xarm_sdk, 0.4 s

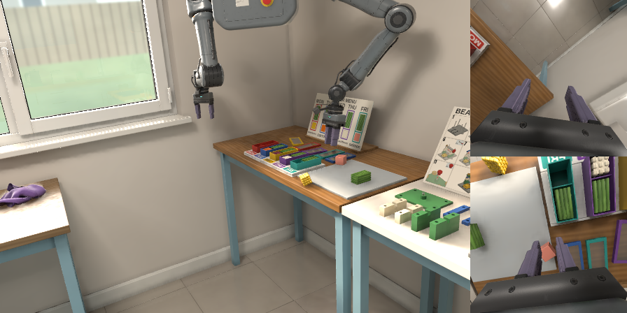R 10 -276 914, -12 14 -98, 78 63 0, 29. L 284 361 994, 0 0 -100, 18 98 0, 66. Base. Camera -1653 -278 1400, 92 24 -30, 22 -97 -9
right.set_servo_cartesian([10.4, -275.6, 914.3, -180.0, -10.6, 129.2])
right.set_gripper_position(266)
left.set_servo_cartesian([284.0, 361.3, 993.5, 179.8, 0.0, 169.8])
left.set_gripper_position(600)
base.move(0.0, 0.0, 0.0)

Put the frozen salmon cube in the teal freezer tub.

right.set_servo_cartesian([12.8, -280.1, 913.6, -180.1, -9.7, 130.3])
left.set_servo_cartesian([284.9, 359.8, 993.5, 179.9, 0.1, 169.8])
base.move(0.0, -0.1, 0.0)
